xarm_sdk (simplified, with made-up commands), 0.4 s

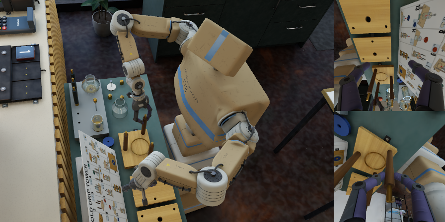R 274 -69 118, -14 31 -94, -92 -40 0, 15, tips 0 -16 145, 0 16 146. L 412 263 178, -2 -17 -98, 99 -11 0, 90, tips 0 53 146, 0 -53 146. Base. Camera 614 665 1436, -29 -47 -83, -93 35 13
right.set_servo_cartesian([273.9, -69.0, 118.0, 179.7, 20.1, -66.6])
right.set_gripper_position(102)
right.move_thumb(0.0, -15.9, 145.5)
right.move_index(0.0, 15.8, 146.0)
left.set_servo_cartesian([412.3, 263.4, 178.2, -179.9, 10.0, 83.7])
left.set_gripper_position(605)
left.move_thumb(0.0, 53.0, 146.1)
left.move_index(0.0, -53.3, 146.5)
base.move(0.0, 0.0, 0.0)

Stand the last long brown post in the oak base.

right.set_servo_cartesian([274.3, -69.4, 116.2, 179.9, 20.1, -66.5])
right.set_gripper_position(110)
right.move_thumb(0.0, -18.0, 145.5)
right.move_index(0.0, 18.0, 146.0)
left.set_servo_cartesian([412.3, 263.6, 178.1, -179.9, 10.0, 83.7])
left.move_thumb(0.0, 53.2, 146.0)
left.move_index(0.0, -53.0, 146.1)
base.move(0.2, 0.1, 0.0)
